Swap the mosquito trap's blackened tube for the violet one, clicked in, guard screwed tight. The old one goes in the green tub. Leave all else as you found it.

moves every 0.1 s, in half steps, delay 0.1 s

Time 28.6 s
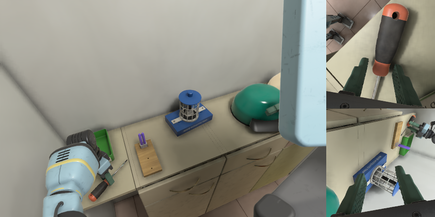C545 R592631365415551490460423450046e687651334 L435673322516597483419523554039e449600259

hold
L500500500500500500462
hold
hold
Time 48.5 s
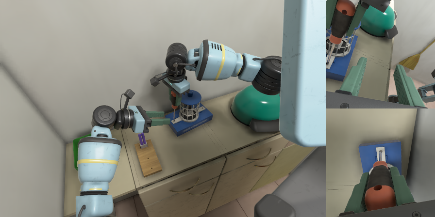C545 R505629385498600509460491591031e580586364 L496621356588536530540475412044e455621265

R500498498496610510500
R500498500496612510500
R500498500496614510500
R500500500497612508500
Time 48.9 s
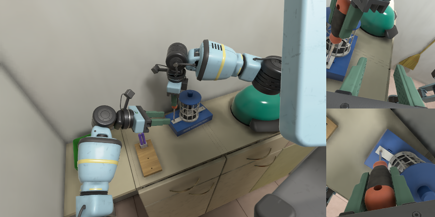C545 R505629385498600509543493590031e580586364 L496621356588536530540475412044e455621265

R500500500497610508500
R500500498496610510500
R502498498496612510500
R502498500496614510500
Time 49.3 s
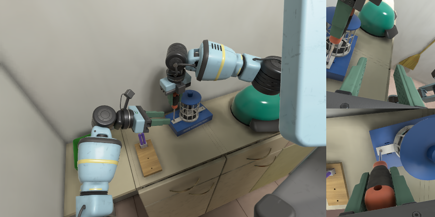C545 R505629385498600509596499527031e581586364 L496621356588536530540475412044e455621265

R500498500496612510500
R498500500496612510500
R498502500497604508500
R500504498497564506500
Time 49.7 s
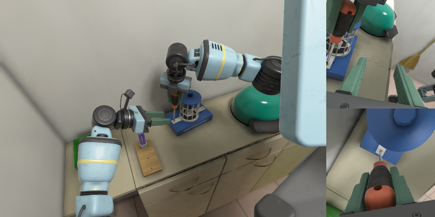C545 R505629385498600509585506447031e580586364 L496621356588536530540475412044e455621265

R500508498500516502500
R502506500501456496500
R500504500501410492500
R500502500504392490500
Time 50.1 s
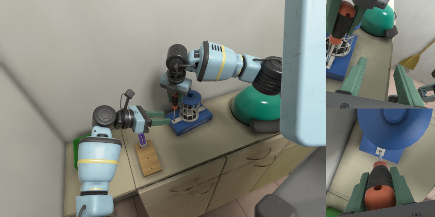C545 R505630385498600510592506460031e581587364 L496621356588536530540476412044e455621265

R500502500504388490500
R500502500504388490500
R500502500502388490500
R500502500502386490500
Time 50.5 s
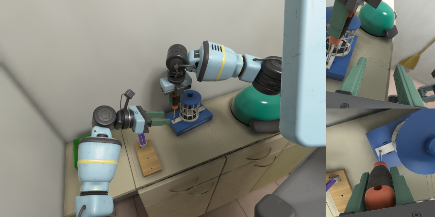C545 R505630385498600510586496551031e581587364 L496621356588536530540475412044e455621265

R498502500504386490500
R498502500504388490500
R500502500502388490500
R500502500502388490500
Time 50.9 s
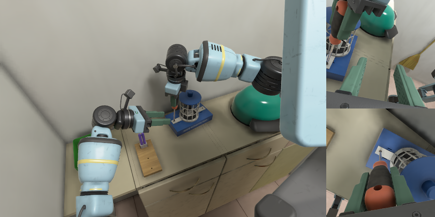C545 R505630385499599510516490598031e580586364 L496621356588536530540475412044e455621265

R500502500502388490500
R498502498502388490500
R498502498504388490500
R498502498502388490500
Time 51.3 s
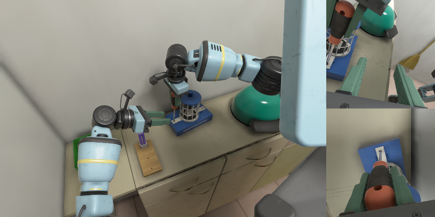C545 R505630385499599510445491583031e580586364 L496621356588536530540475412044e455621265

R498502500502388490500
R498502498502388490500
R498502498501386492500
R500502498501386492500
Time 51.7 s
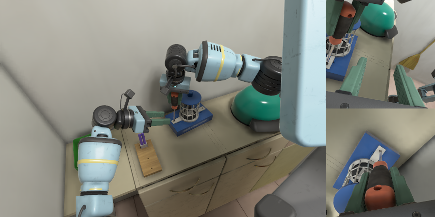C545 R505630385499599511400499502031e580586364 L496621356588536530540475412044e455621265

R498502498502388490500
R498502498502388490500
R498502498501396492500
R500498500499440496500
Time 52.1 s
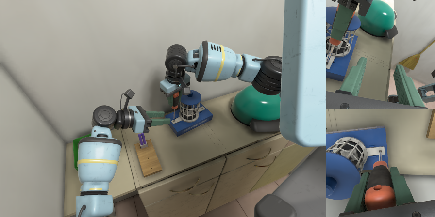C545 R505629385499599511431507428031e580586364 L496621356588536530540475412044e455621265

R500492500498494500500
R500492500497546504500
R500494500497584508500
R502498500496602510500
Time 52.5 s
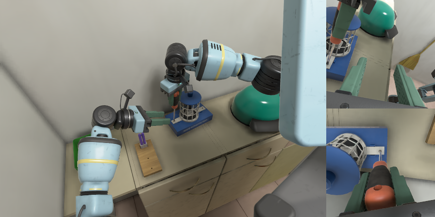C545 R504628385499600509414504449031e580586364 L496621356588536530540476412044e455621265

R502500502496608510500
R500500502496610510500
R500500500496610510500
R500498500496612510500
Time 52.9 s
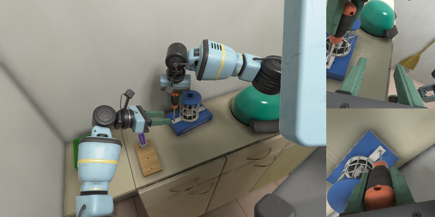C545 R505629385498600509404496529031e580586364 L496621356588536530540475412044e455621265

R500498500496612510500
R500500498496614510500
R500500500496612510500
R502500500496612510500
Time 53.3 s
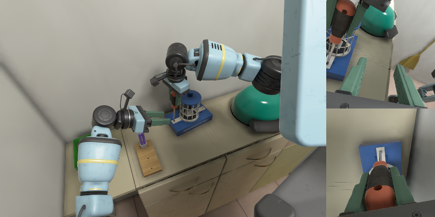C545 R505629385498600509450491586031e580586364 L496621356588536530540475412044e455621265

R500498500496612510500
R500498500497610508500
R500498498497612508500
R500500498496612510500
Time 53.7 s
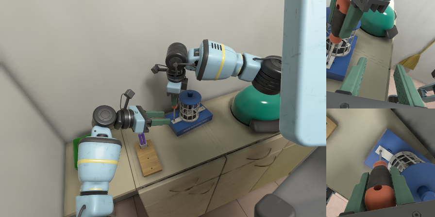C545 R505629385499600509543492590031e580586364 L496621356588536530540475412044e455621265

R502500500496612510500
R502500500496612510500
R500498500496612510500
R498498500496612510500
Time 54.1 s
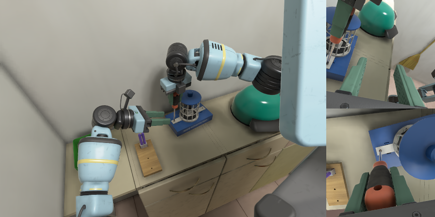C545 R505629385498600509596499527031e581586364 L496621356588536530540475412044e455621265

R498498500496614510500
R500500498496612510500
R500500498497604508500
R500504500497564504500
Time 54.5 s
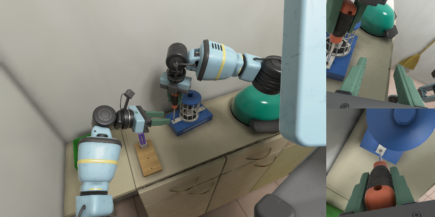C545 R505629385498600509584506447031e580586364 L496621356588536530540475412044e455621265

R500508500500522502500
hold
hold
R500502500
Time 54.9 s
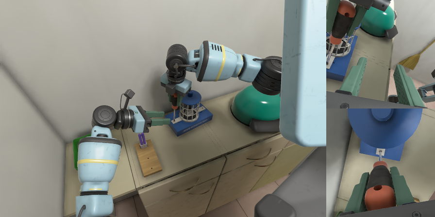C545 R505630385498599510579508439031e581587364 L496621356588536530540476412044e455621265

hold
R500502500500492500500
R500502500501452496500
R500502500501410492500
R500502500504392490500
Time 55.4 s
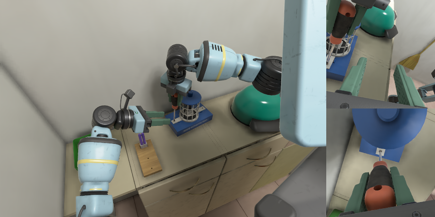C545 R505630385498600510592506460031e581586364 L496621356588536530540475412044e455621265

R500502500504388490500
R500502500502386490500
R500502500502386490500
R498502500504386490500
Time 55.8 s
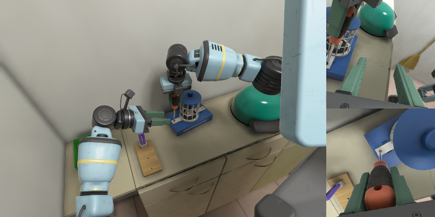C545 R505629385498600510591498542031e581586364 L496621356588536530540475412044e455621265

R498502500504386490500
R498502500504386490500
R500502500502386490500
R500502500502386490500
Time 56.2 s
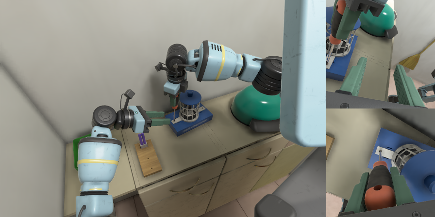C545 R505629385499599510528491596031e580586364 L496621356588536530540475412044e455621265

R500502498502386490500
R498502498504386490500
R498502498502388490500
R498502500502388490500
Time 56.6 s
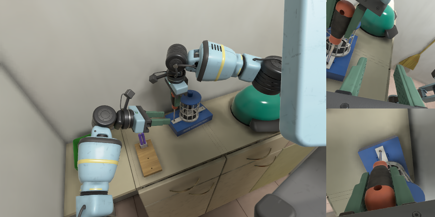C545 R505629385499599510454490588031e580586364 L496621356588536530540475412044e455621265

R498502498502388490500
R498502498501388492500
R498504498501388492500
R498502498502388490500
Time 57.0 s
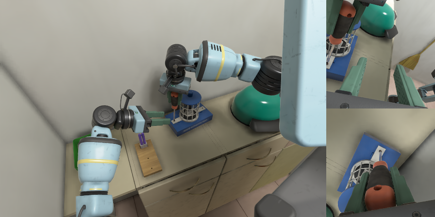C545 R505629385498599510401497513031e580586364 L496621356588536530540475412044e455621265

R498502498502388490500
R498502498502388490500
R500504498501396492500
R500504498499436496500
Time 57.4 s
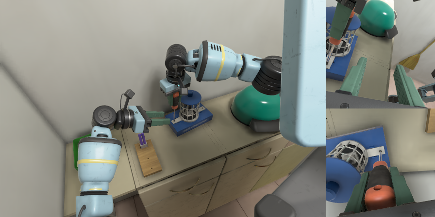C545 R504629385499599511425506434031e580586364 L496621356588536530540475412044e455621265

R498504500498478498500
hold
hold
R500498500498506502500
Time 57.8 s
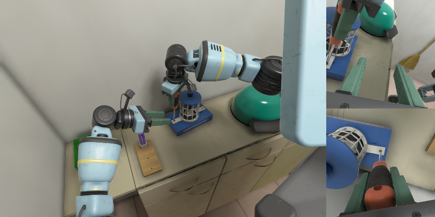C545 R504629385499599511439508421031e580586364 L496621356588536530540476412044e455621265

R502494500497518504500
R502492500497550506500
R500494500497582508500
R500498500496602510500
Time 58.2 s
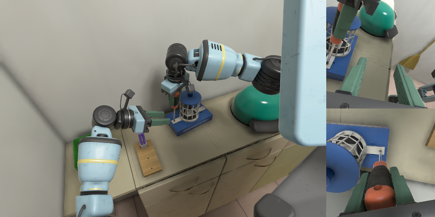C545 R505629385498600510425505434031e580586364 L496621356588536530540475412044e455621265

R500500500496608510500
R502500502496610510500
R500498500496612510500
R500498500496612510500
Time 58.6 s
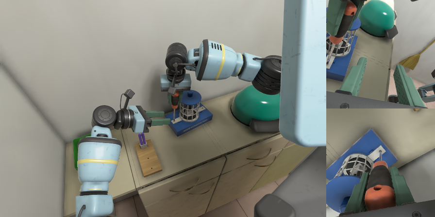C545 R505629385498600510400498508031e580586364 L496621356588536530540476412044e455621265

R500498500496612510500
R500500500496612510500
R500500500496612510500
R500500500496612510500
